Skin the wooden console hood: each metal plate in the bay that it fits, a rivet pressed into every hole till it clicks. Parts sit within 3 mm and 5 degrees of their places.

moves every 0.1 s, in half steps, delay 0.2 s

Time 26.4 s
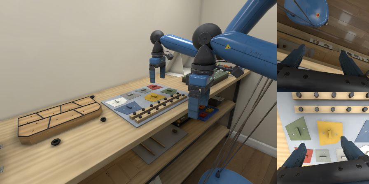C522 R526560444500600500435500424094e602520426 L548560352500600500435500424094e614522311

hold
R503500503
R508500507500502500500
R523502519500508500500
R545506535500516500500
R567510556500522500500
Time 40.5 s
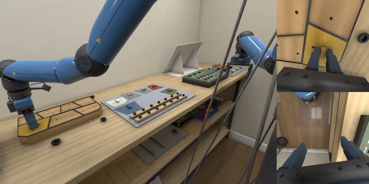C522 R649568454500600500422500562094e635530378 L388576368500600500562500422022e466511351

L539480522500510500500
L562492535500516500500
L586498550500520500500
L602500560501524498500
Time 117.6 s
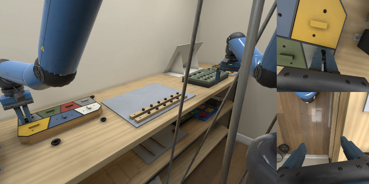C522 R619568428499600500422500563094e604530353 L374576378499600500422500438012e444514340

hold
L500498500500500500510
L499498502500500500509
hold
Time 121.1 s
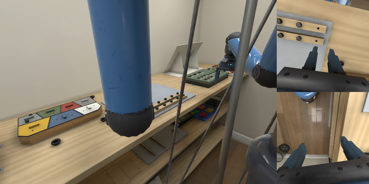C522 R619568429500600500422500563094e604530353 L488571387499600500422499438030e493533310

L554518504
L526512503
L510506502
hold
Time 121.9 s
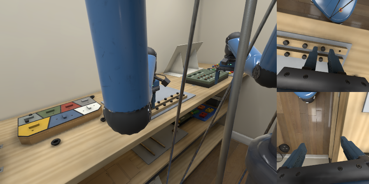C522 R619568429500600500422500563094e604530353 L508575389500600500422500438030e492533312

L500524500
L498522499500500500470
L500514500
L500506500
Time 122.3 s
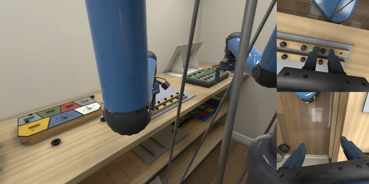C522 R619568429500600500422500563094e604530353 L508579389500600500422500438030e492533311

hold
hold
hold
hold
hold
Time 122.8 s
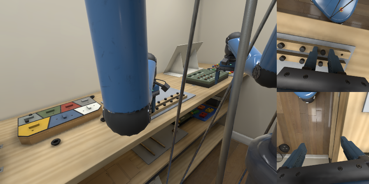C522 R619568429500600500422500563094e604530353 L508581389500600500422500438030e492533311

hold
hold
hold
L500492500
L498482499
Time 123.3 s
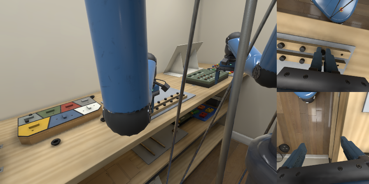C522 R619568429500600500422500563094e604530353 L508581389500600500422500438012e492533311

L494464500
L484448498
L458450493
L429460489
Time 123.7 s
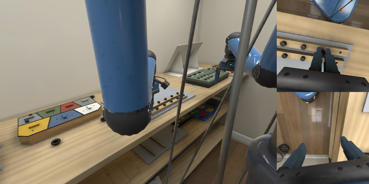C522 R619568429500600500422500563094e604530353 L507576389500600500422500438012e492533311

L398478487
L374492484
L361500484
L359500483
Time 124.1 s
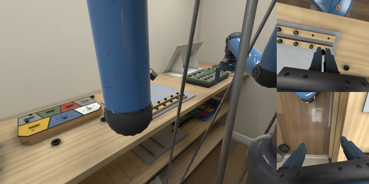C522 R619568429500600500422500563094e604530353 L493568387501600500422501438012e493533310

L359500483
L357502483
L357502483
L358500481
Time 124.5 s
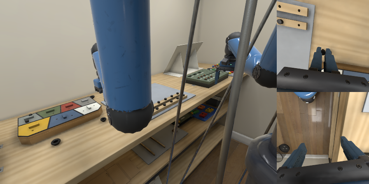C522 R619568429500600500422500563094e604530353 L462567384501600501422501438012e493533314

L357500483
L357500483
L357500483
L359500483
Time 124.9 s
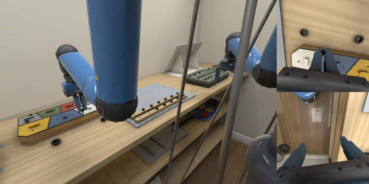C522 R619568429500600500422500563094e604530353 L432568380501600500422501438012e483532324

L366500483
L376502485
L404506489
L435508491
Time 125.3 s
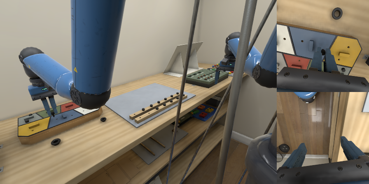C522 R619568429500600500422500563094e604530353 L402568377501600500422501438012e466527333

L465508496
L487504500
hold
L500500500
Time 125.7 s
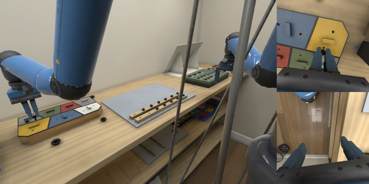C522 R619568429500600500422500563094e604530353 L386569375500600500422500438012e455522336

hold
hold
L498506499
L500514500
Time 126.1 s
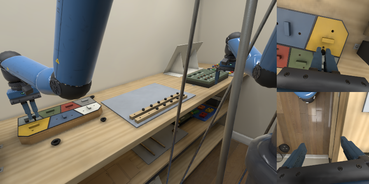C522 R619568429500600500422500563094e604530353 L386570375500600500422500438012e455522336

L500518500
L501522498
L501524498
L500526500
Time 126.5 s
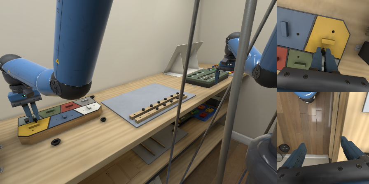C522 R619568429500600500422500563094e604530353 L386573375500600500422500438012e455522336

L500524500
L500524500
L500526500
L500524500
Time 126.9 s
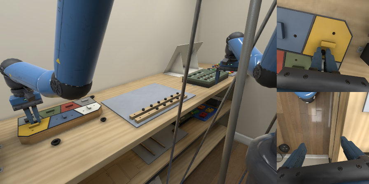C522 R619568428499600500422500563094e604530353 L386576375499600500422500438012e455522335

L500512500
L500500500
L500496500
hold
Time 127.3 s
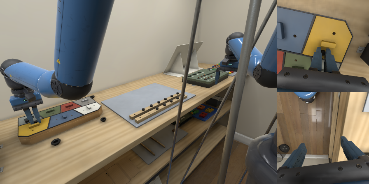C522 R619568428500600500422500563094e604530353 L386576375500600500422500438012e455522335

hold
L499496502500500500510
L499496502500500500509
hold
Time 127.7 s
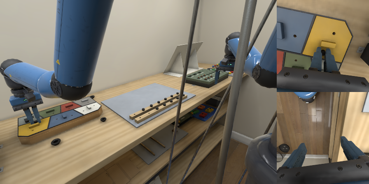C522 R619568429500600500422500563094e604530353 L386576375500600500422500438012e455522335

L500496500
hold
hold
hold
L500494500
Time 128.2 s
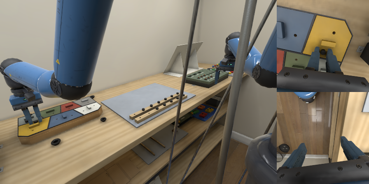C522 R619568429500600500422500563094e604530353 L386576375500600500422500438021e455522335

L502486501500500500509
L510478502
L522476504
L550482509
L579492516
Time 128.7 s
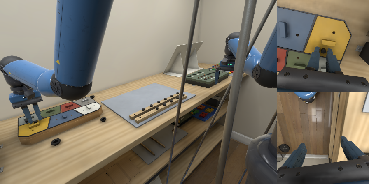C522 R619568429500600500422500563094e604530353 L386573375500600500422500438021e456522335

L606498519
L623500523
L631502526
L634502525
